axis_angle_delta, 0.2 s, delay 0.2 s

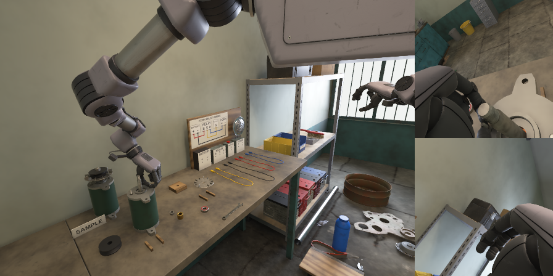R 543 -221 428, 71 29 -65, 60 24 76, 36, tips 15 22 124, 23 73 126, 5 73 125, -11 40 66, -27 38 59. L 219 557 155, 0 0 -100, -1 100 0, 0, tips 15 -35 108, 21 -54 110, 5 -44 74, -11 -40 66, -27 -38 60. Base. Camera -386 118 556, 91 29 -29, 29 -96 -6

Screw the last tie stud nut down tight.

right position: 0.0 0.0 0.0; rotation: 0.47 -0.02 0.88 0.1; gripper: 3.6; thumb: 0.0 0.0 0.0; index: 0.0 0.0 0.0; ring: 0.0 0.0 -0.1; little: 0.0 0.0 0.0
left position: -0.1 -0.2 -0.1; rotation: 0.00 -0.01 -1.00 30.2; thumb: 0.1 -0.6 -0.1; index: 0.0 0.4 -0.4; middle: 0.0 0.0 -0.5; ring: 0.0 0.0 -0.5; little: 0.0 0.0 -0.3
base: 0.0 0.0 0.0
